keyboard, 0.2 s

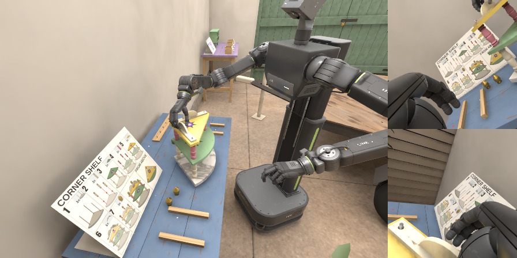R -68 448 707, 18 91 -38, -72 -14 -68, 30, tips 13 18 104, 17 61 105, 3 60 105, -10 61 102, -24 62 92. L 256 554 477, -50 87 -3, 87 50 5, 36, tips 13 -15 104, 20 -63 106, 5 -63 105, -8 -34 56, -18 -33 50. Base. Camera 729, -2 55 83, 100 4 0

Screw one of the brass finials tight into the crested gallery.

R> d1 r23 w5
